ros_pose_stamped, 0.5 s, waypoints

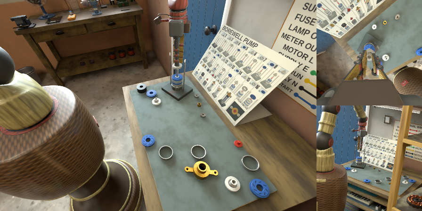R 634 -86 193, 1 0 -100, -79 -61 0, 16. Base. Camera 218 -561 555, 36 59 -72, 81 -58 -8
pose: {position: {x: 0.6342, y: -0.0859, z: 0.1927}, orientation: {x: -0.898, y: 0.440, z: -0.003, w: 0.000}}
gripper: {position: 0.0155}
base: {forward: 0.0000, left: 0.0000, turn_left: 0.000}

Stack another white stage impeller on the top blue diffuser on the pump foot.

pose: {position: {x: 0.6344, y: -0.0863, z: 0.1608}, orientation: {x: -0.898, y: 0.440, z: -0.003, w: 0.000}}
gripper: {position: 0.0119}
